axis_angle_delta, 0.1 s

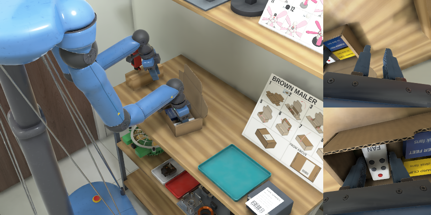R 509 -81 19, 17 -2 -98, 9 100 0, 48. L 495 156 146, 26 -3 -97, 57 81 13, 28. Base. Camera -145 -1256 1282, 32 69 -65, 89 -46 -5

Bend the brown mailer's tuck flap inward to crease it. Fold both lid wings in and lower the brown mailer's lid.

right position: 0.0 0.0 1.2; gripper: 5.6
left position: 0.0 0.0 0.0
base: 0.0 0.0 0.0
